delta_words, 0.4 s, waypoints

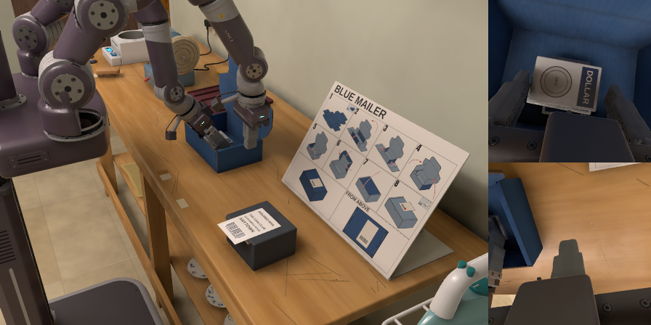R 18 597 1085, -1 99 13, 49 11 -86, 0. L -81 673 1259, 52 79 33, 50 3 -87, 94. Base. Camera 724, 0 52 86, 100 0 0

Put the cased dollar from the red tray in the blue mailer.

R right 29 up 7 away 5 tipaway 7 L left 1 up 27 away 1 tipnear 1 B500500500
